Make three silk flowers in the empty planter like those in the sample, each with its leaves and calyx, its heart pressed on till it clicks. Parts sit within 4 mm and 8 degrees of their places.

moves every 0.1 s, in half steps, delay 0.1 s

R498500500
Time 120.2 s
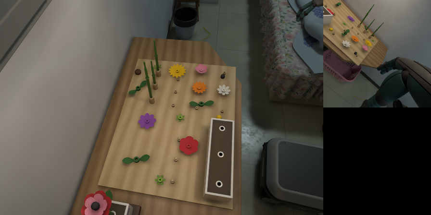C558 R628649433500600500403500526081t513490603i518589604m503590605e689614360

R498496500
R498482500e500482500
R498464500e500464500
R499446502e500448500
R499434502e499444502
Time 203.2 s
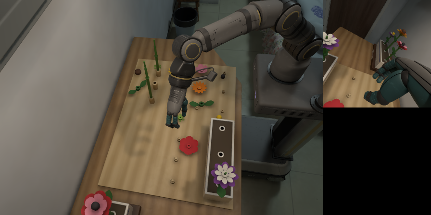C558 R496654338514599491440501420031t513518605i517561605m503561605e573611399

R428494623492544492500
R430496625492544492500
R434498626490542492500
R437500627490542494500
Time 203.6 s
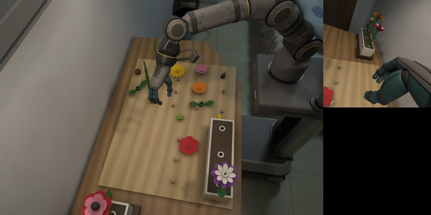C558 R484653358515597482422501438029t513518605i517560605m503560605e571612405

R439502628490540494500m500501500
R441504628491538496500
R444508629491534496500
R449512626493530498500
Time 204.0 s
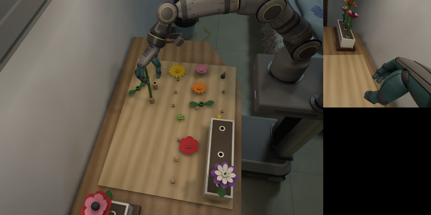C558 R473653382513595472409500459030t513518605i517560605m503561605e568614412

R459520609493524498500
R471528583496518499500
R483532549498512500500
R494534524
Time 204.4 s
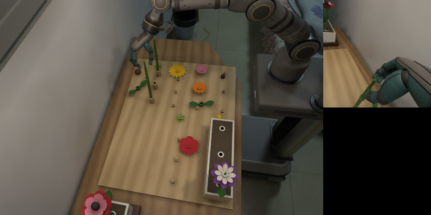C558 R467658397510594468404500471030t513518605i517560605m503561605e565618417

R500524506
R500512502500500500500
hold
hold
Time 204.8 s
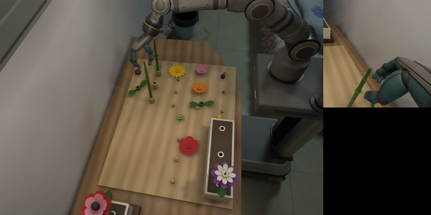C558 R467661398509594468404500471030t513518605i517560605m503561605e565618418

hold
hold
hold
R502500500
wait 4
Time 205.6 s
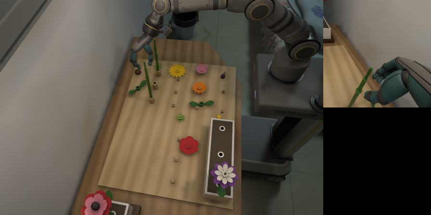C558 R467661398510594468404500471030t513518605i517560605m503561605e565618418

R501510498500502500500
R503524495
R505544488500504500500
R508560484
R509566479
